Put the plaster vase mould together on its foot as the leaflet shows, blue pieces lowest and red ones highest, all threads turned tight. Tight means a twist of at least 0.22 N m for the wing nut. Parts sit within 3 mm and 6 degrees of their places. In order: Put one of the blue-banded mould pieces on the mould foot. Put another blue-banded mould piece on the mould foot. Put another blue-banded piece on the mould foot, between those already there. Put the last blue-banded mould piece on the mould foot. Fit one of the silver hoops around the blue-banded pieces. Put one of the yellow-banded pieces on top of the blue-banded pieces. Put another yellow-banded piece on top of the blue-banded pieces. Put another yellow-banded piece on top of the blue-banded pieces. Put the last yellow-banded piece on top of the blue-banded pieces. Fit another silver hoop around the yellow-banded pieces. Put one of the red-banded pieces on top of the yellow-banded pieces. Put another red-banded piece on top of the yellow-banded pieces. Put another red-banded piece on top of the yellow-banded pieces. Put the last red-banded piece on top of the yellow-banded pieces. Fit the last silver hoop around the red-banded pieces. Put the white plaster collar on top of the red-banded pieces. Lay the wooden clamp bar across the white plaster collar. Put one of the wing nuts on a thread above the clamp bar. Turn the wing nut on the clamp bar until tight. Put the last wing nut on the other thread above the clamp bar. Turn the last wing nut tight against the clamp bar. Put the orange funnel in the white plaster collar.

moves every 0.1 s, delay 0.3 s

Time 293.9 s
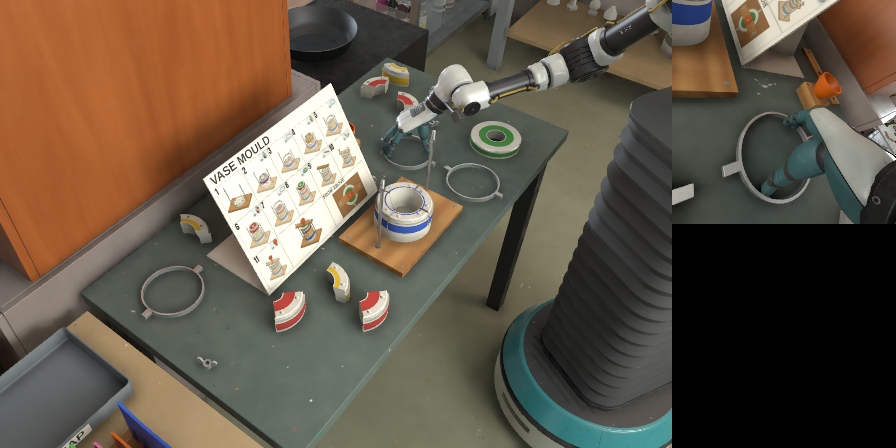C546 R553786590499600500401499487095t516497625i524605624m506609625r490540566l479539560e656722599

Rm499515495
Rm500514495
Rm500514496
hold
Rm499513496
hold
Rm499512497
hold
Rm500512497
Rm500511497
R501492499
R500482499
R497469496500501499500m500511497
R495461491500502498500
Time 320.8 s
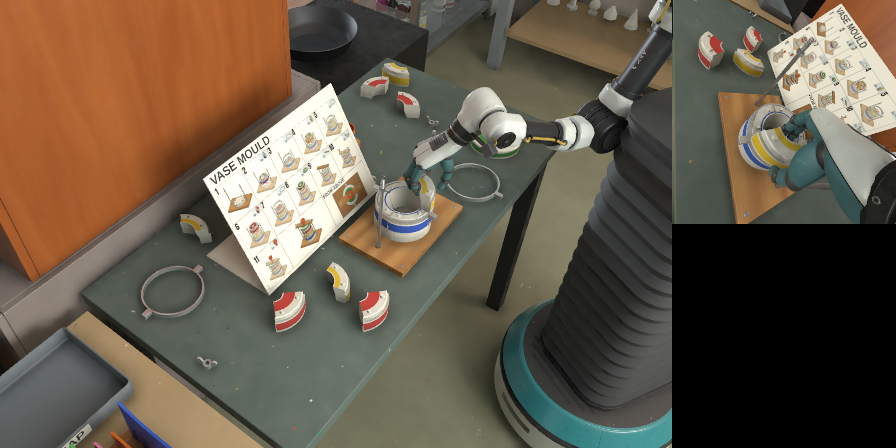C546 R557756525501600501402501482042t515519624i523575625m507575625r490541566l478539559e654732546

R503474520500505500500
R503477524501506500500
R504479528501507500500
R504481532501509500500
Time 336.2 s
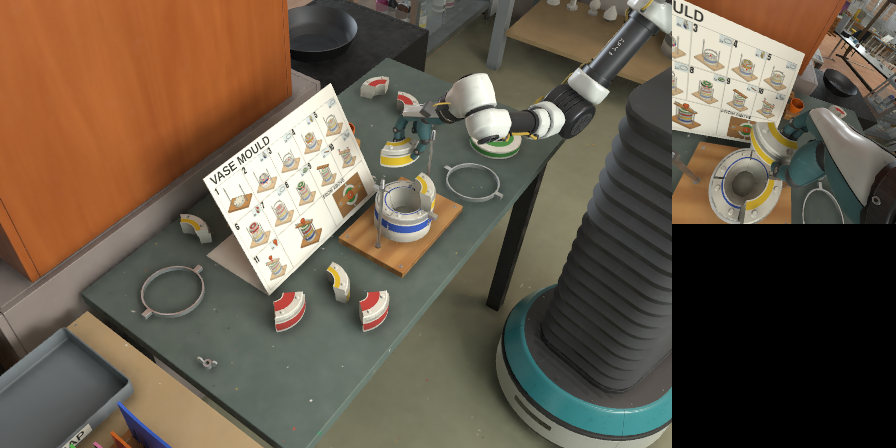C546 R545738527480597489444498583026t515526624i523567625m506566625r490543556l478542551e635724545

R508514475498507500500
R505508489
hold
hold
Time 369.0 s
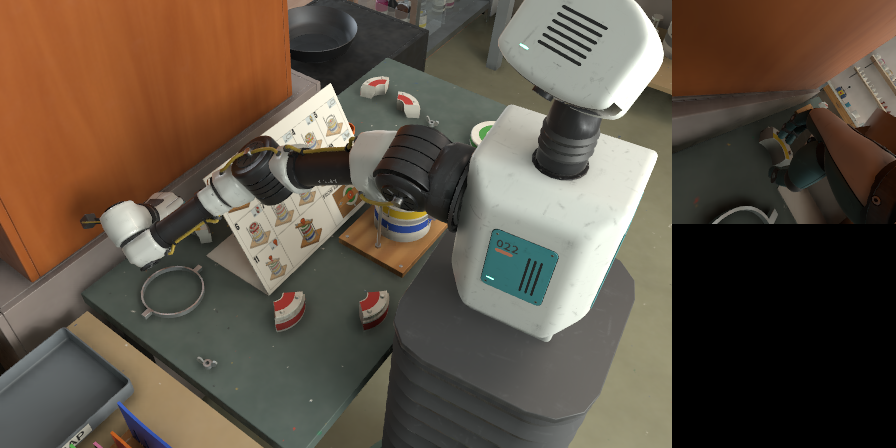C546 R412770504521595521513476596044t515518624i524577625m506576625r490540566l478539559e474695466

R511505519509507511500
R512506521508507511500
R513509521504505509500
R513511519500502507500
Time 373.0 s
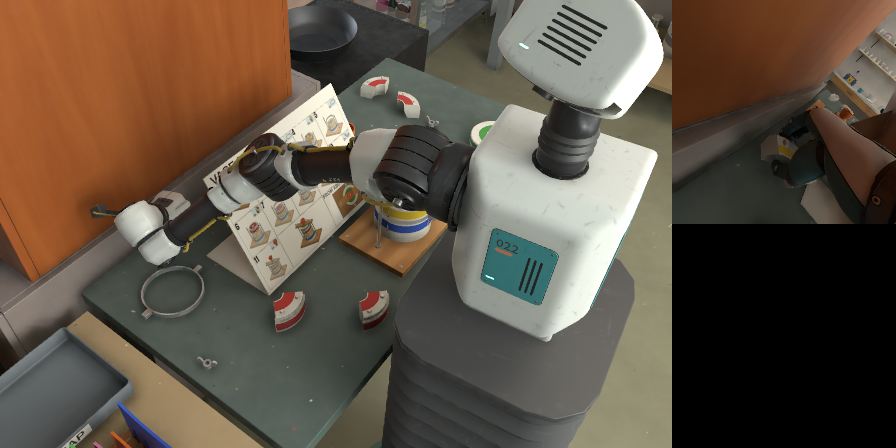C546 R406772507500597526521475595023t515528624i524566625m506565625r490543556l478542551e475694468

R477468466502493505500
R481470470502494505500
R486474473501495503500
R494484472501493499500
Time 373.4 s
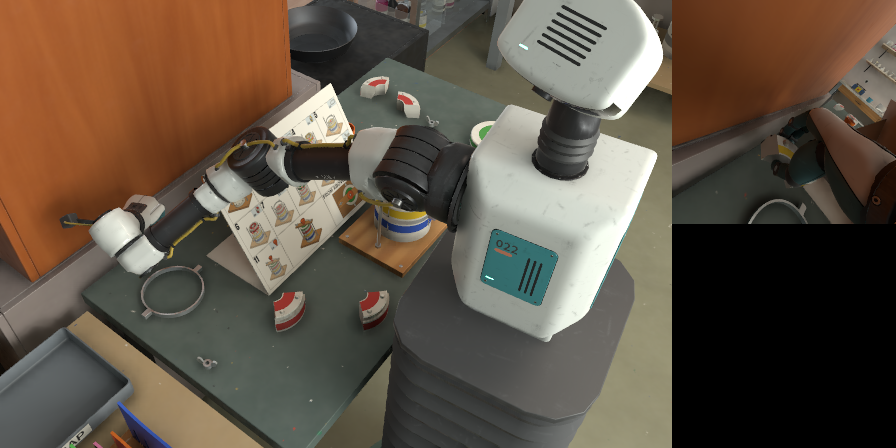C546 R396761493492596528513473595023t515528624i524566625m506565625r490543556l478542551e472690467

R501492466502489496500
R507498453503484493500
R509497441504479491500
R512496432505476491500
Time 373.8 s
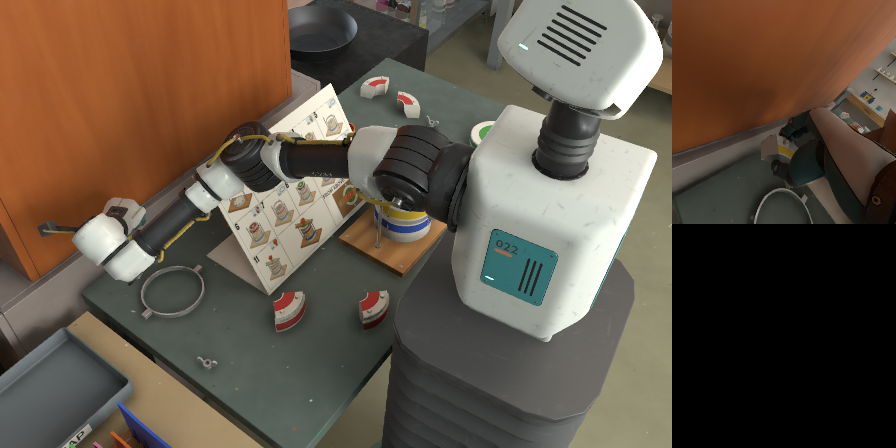C546 R391755483489595529505471596023t515528624i524566625m506565625r490543556l478542551e470687466

R515494431506474492500
R521491433505473495500
R525486435504472497500
R530480439503472499500
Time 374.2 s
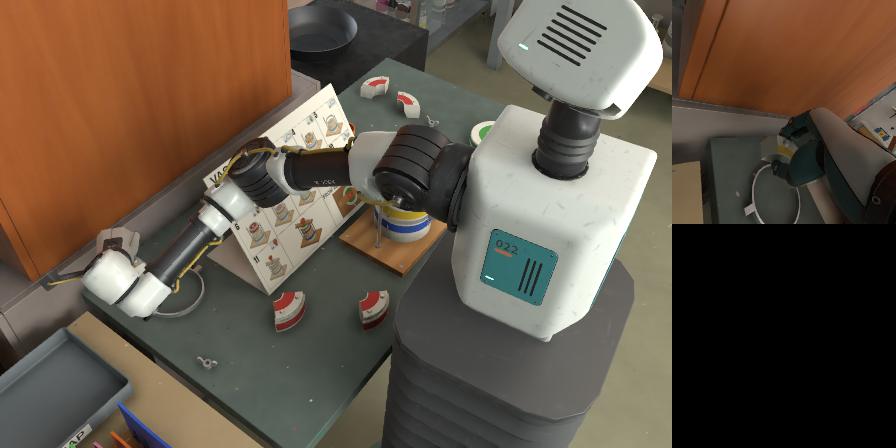C546 R396754456490594533469466589023t515528624i524566625m506565625r490543556l478542551e474698463

R532476442502471501500
R529475445502473501500
R524475444502476501500
R517477444503479500500
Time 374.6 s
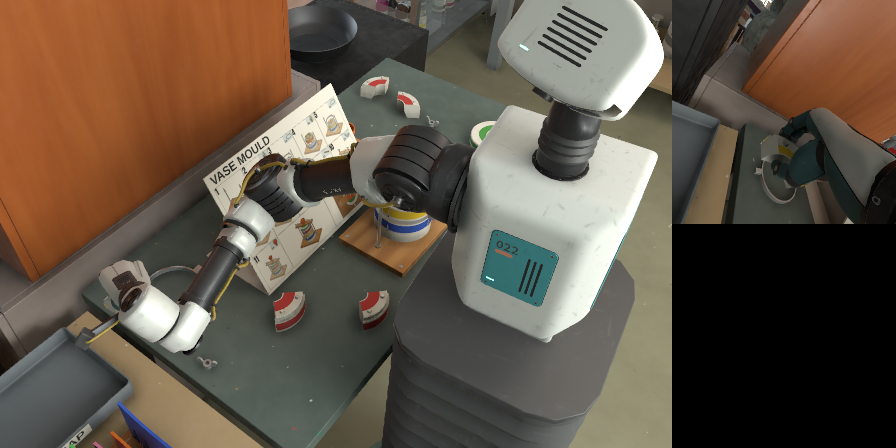C546 R405748434481593532441463572023t515528624i524566625m506565625r490543556l478542551e478703463

R513479443503480500500
R516483443502480498500
R521486445499479497500
R522489454498481496500
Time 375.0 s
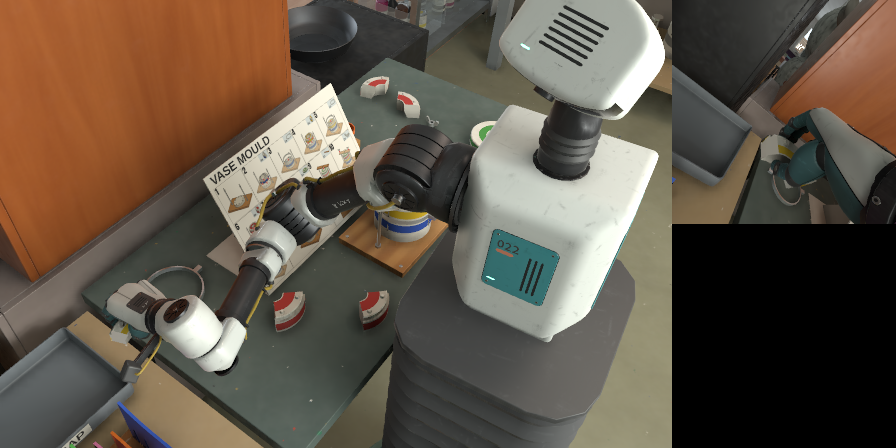C546 R414738409469591527420460545023t515528624i524566625m506565625r490543556l478542551e487717454

R518492467498486497500
R511495482499492498500
hold
hold
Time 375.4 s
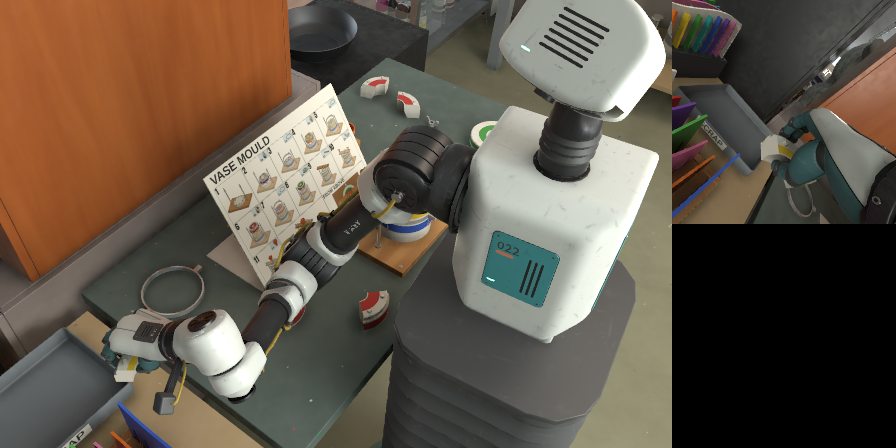C546 R421733391468593518410464524023t515528624i524566625m506565625r490543556l478542551e496728441

hold
hold
hold
R501500500
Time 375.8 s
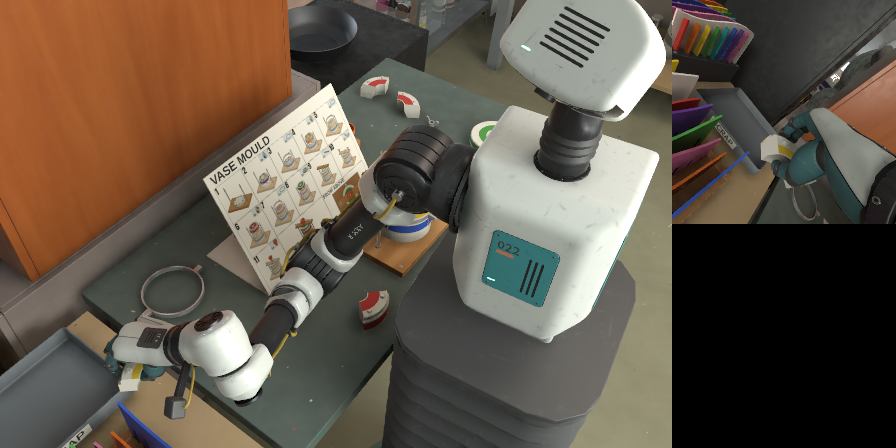C546 R422733389468593517409465522023t515528624i524566625m506565625r490543556l478542551e496728440

R500501500
hold
R501499500
hold
hold
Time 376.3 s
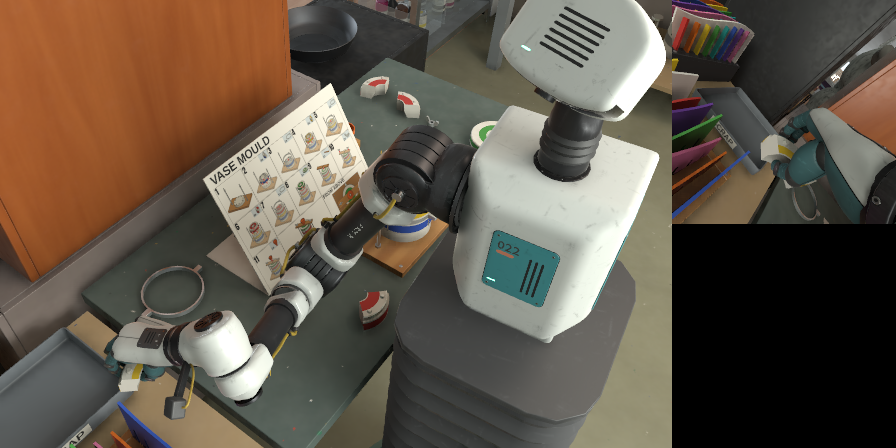C546 R422734389468593517409465522023t515528624i524566625m506565625r490543556l478542551e496728441

R501498499 B499500499
B496502492
B489505478
B480509461
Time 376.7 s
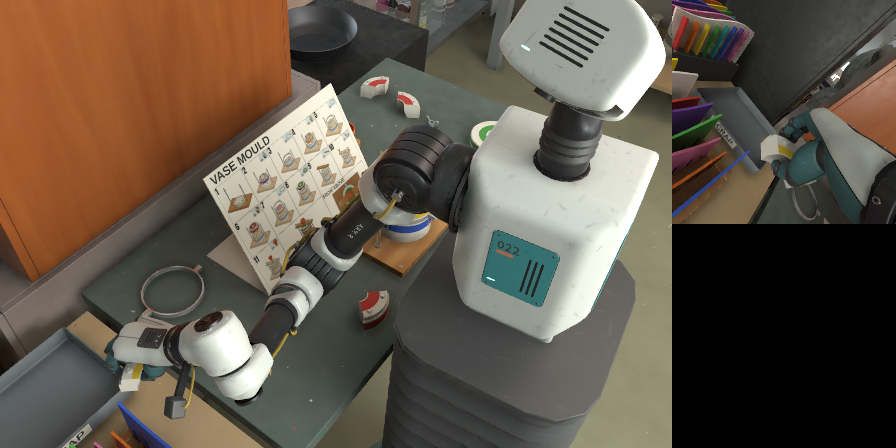C546 R422734390468593517409465522023t515528624i524566625m506565625r490543556l478542551e497728441

B473513447
B467516437
B464518429
B463518427
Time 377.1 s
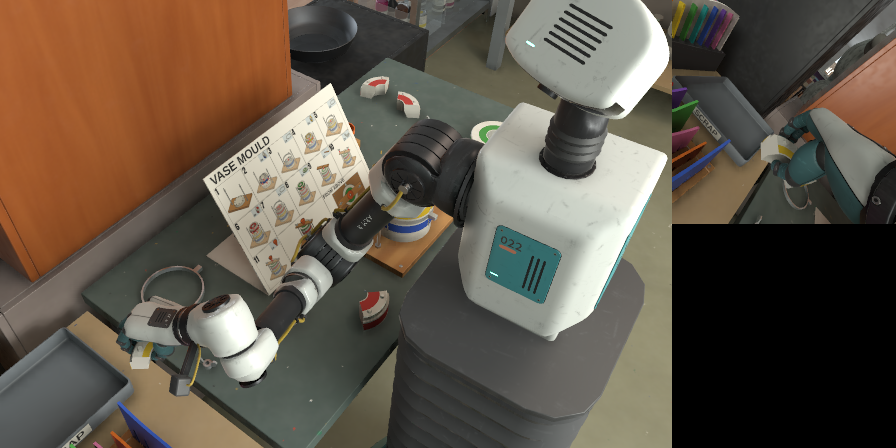C546 R428734408470593520411465531023t515528624i524566625m506565625r490543556l478542551e508728453

B464518429
B467517434
B472514444
B478511456
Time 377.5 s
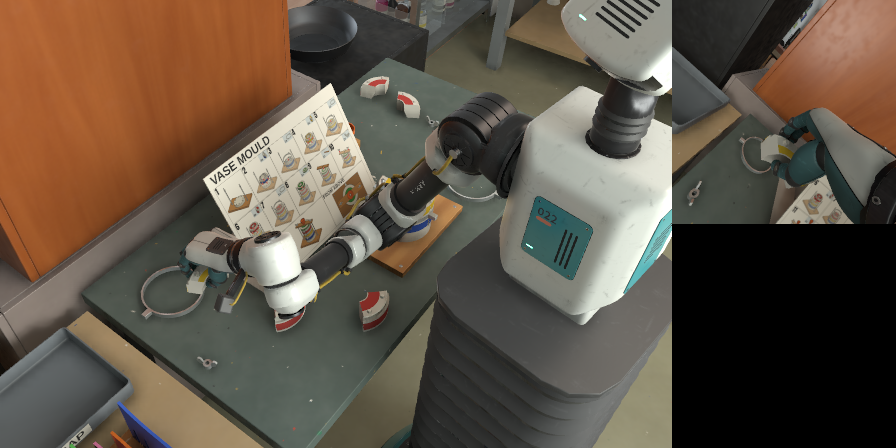C546 R448734447475593525420465548023t515528624i524566625m506565625r490543556l478542551e534728473

B486507472
B494503486
B495499489
B490495479
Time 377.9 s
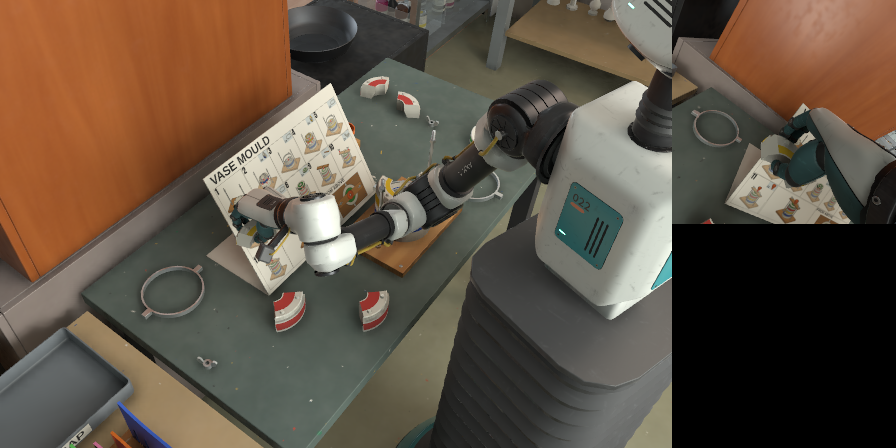C546 R464734468478593528427465558023t515528624i524566625m506565625r490543556l478542551e551728482

B482493463
R506496503500500500500 B475491447
B470490436
R505496500 B466488429
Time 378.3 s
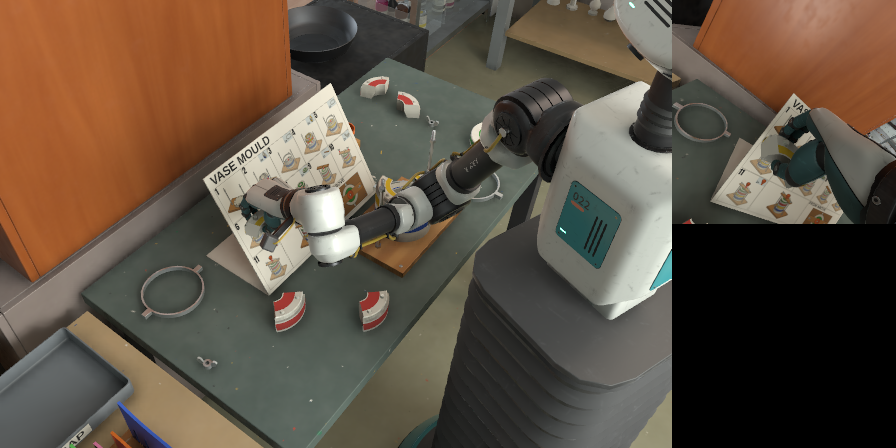C546 R467735476480593530430465562023t515528624i524566625m506565625r490543556l478542551e557728486

B465488427
B467489429
B470490435
B474491444
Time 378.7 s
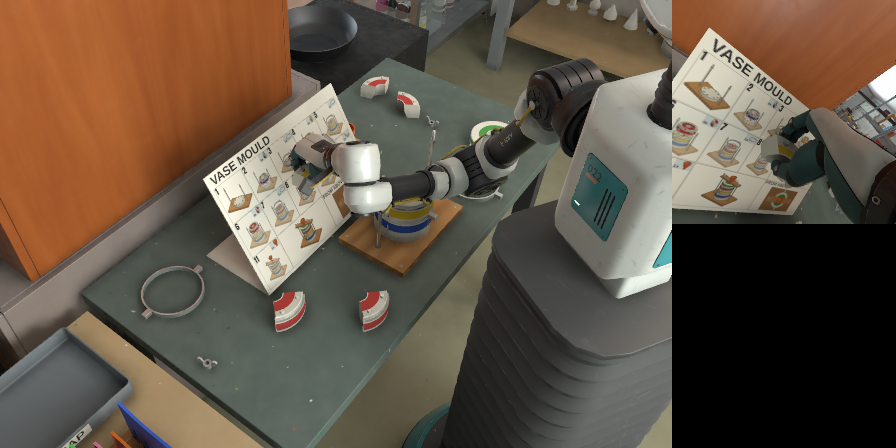C546 R492734512486593533442465574023t515528624i524566625m506565625r490543556l478542551e578728504

B480493457
B488496473
hold
hold
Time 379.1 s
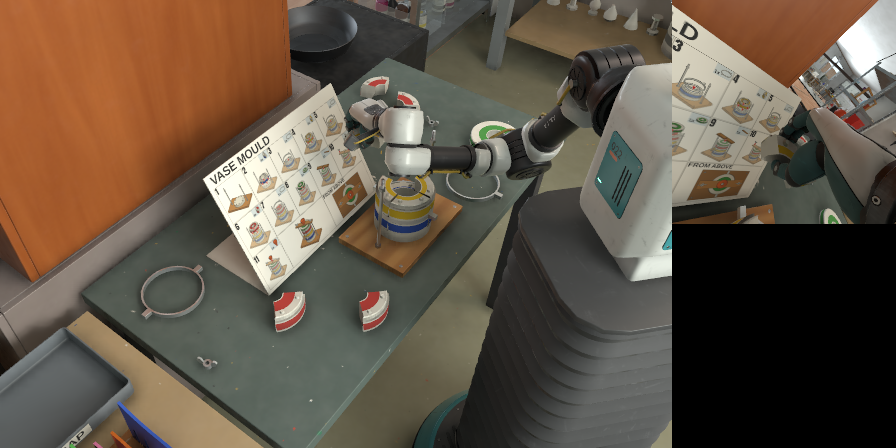C546 R522734543492593535458465584023t515528624i524566625m506565625r490543556l478542551e608728518

hold
R499499499
hold
hold
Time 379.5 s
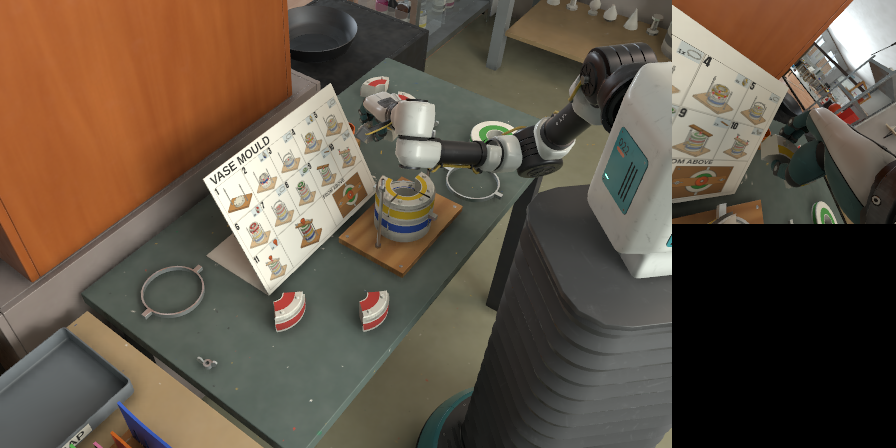C546 R523734544493593535459465584023t515528624i524566625m506565625r490543556l478542551e610728519

hold
hold
hold
R500499498
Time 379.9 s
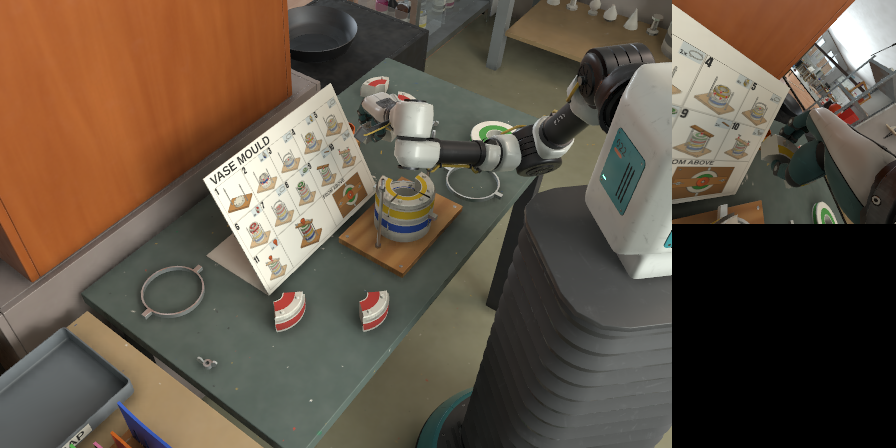C546 R524734545493593535459465584023t515528624i524566625m506565625r490543556l478542551e611728520

R504502496498499500500
R510506492496499500500
R520511486493497500500
R527515482490496500500
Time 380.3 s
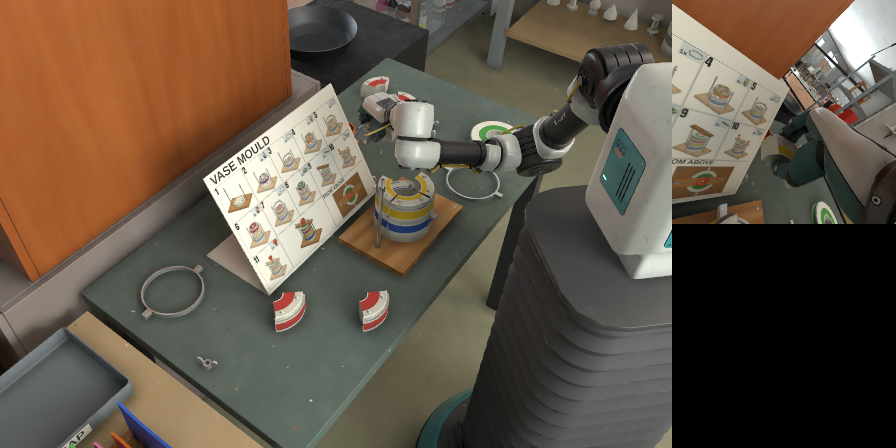C546 R524734545493593535459465584023t515528624i524566625m506565625r490543556l478542551e611728520

R528516482489496500500
R523516484490498500500
R515516488493499500500
R508515492496499500500
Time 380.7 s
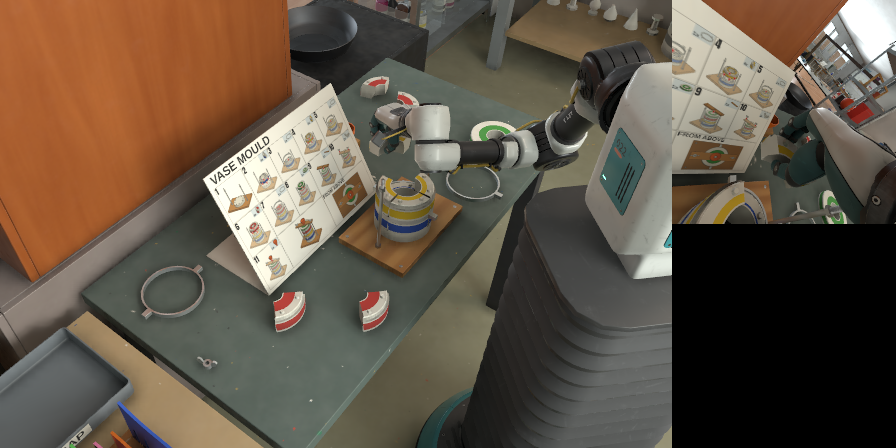C546 R534741538491597523455476586023t515528624i524566625m506565625r490543556l478542551e623725525

R502509496
R500503498
hold
hold
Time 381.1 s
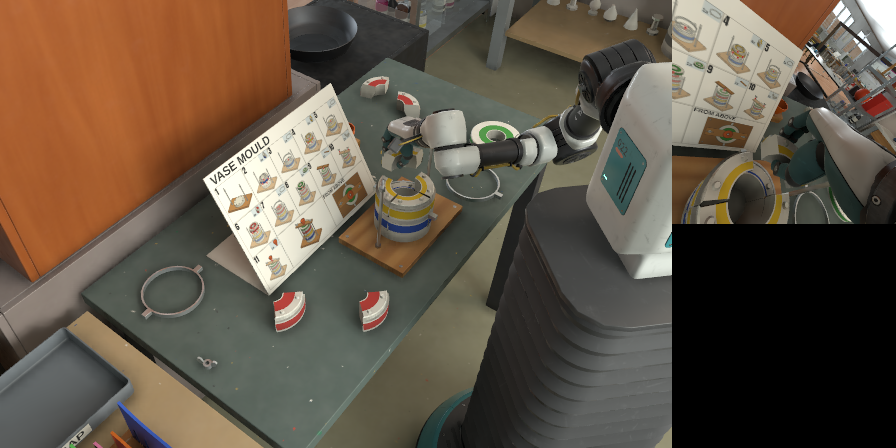C546 R538747535491598516454482587023t515528624i524566625m506565625r490543556l478542551e630724525

hold
hold
R498498499
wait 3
R500504498501500499500
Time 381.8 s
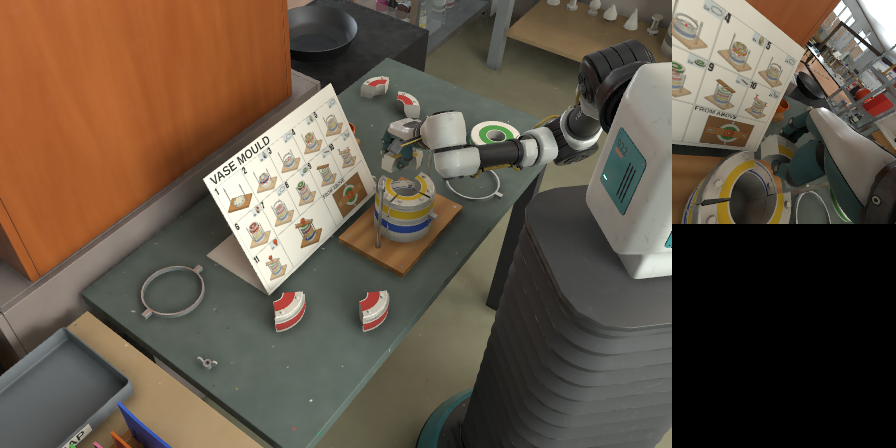C546 R538747535491598516454482587023t515528624i524566625m506565625r490543556l478542551e629725525

R501510498
R501516497501500499500
R500518498
R499519498
R499516499
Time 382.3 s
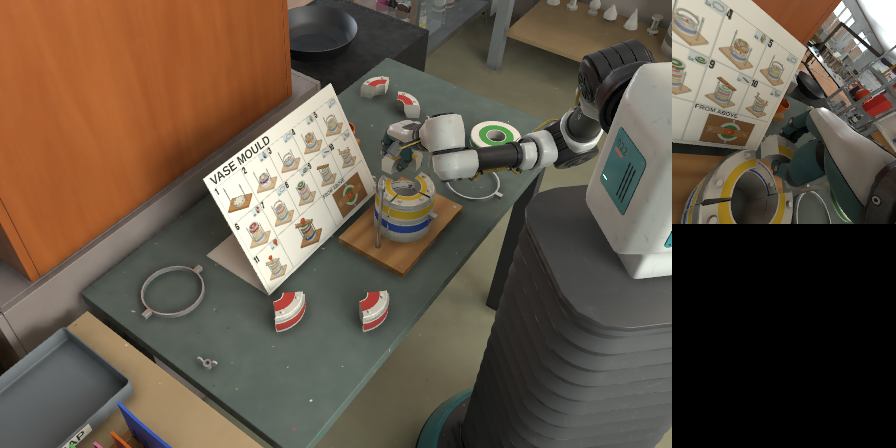C546 R538749535492598516454482587023t515528624i524566625m506565625r490543556l478542551e630726523

R500512497t500518494i498492498m500491496
R500508497
R500505496
R500503497
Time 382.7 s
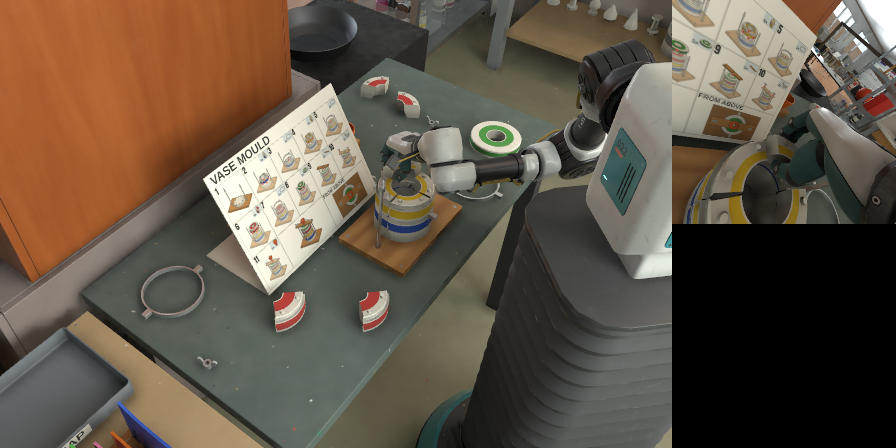C546 R538757535492598517453481587023t515528624i524566625m506565625r490543556l478542551e632729517

R500502498
R500503498
R500504499
R500503499
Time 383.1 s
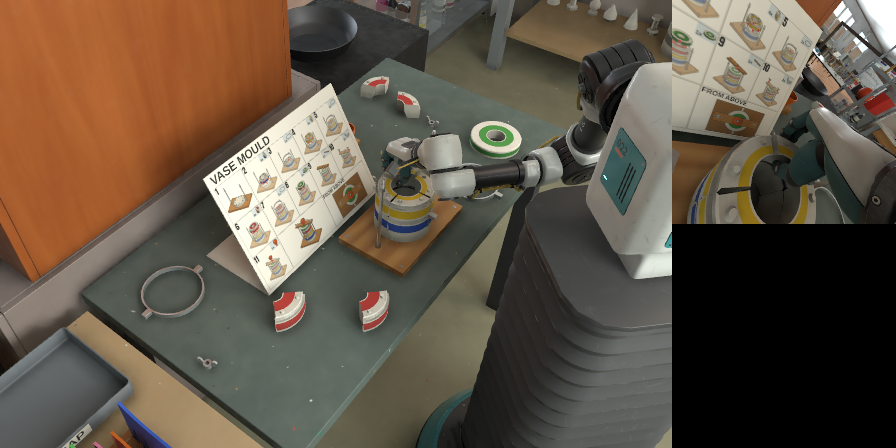C546 R538760534492598517453481586023t514528624i523565625m506565625r490543556l478542551e633730515

R500502499
R500502498
hold
hold
